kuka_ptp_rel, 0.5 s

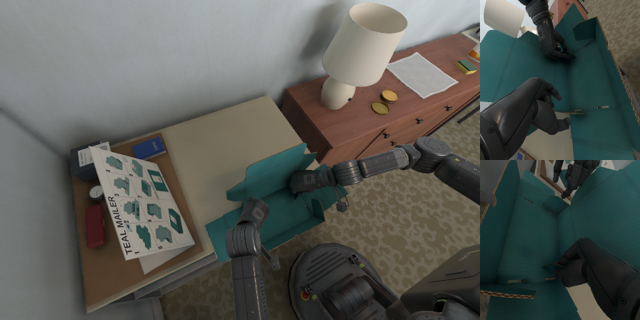R joints 78 3 -84 86 52 -61 23, 476 163 846, 13 -6 -99, 49 87 1, 0, tips 16 38 123, 17 50 125, 6 45 63, -10 43 56, -22 42 51. L joints 40 81 -35 106 104 -55 -59, 457 374 900, 29 9 -95, -38 92 -3, 28, tips 15 -17 124, 15 -76 125, 6 -43 74, -10 -40 66, -21 -39 59. Torso joints 242. Base. Camera 309 523 1629, 43 -25 -87, -46 -89 4

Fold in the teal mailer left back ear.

R: PTP_REL {A1 0.03, A2 0.01, A3 0.01, A4 0.06, A5 -0.01, A6 -0.04, A7 0.04}
L: PTP_REL {A1 0.69, A2 -7.29, A3 -3.46, A4 -9.48, A5 3.26, A6 -4.54, A7 -23.42}
L: GRIP(27.2)
